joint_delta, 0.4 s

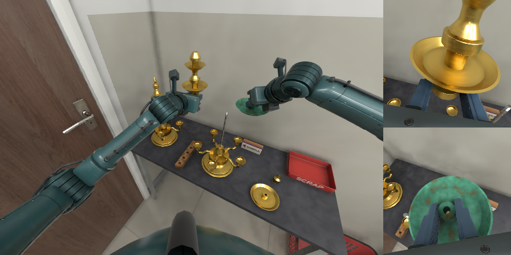R joints 73 57 -63 114 53 -75 49, 562 -248 384, 70 5 -71, 7 -100 0, 23. L joints 51 14 -50 98 11 -54 -143, 617 -37 390, 85 -45 -27, -47 -88 0, 36. Torso joints 446. Base. Camera 115 -4 663, 76 -3 -65, -4 -100 0

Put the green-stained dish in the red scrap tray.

R413625487514451601535477 L500501501505498498501490 B500500500
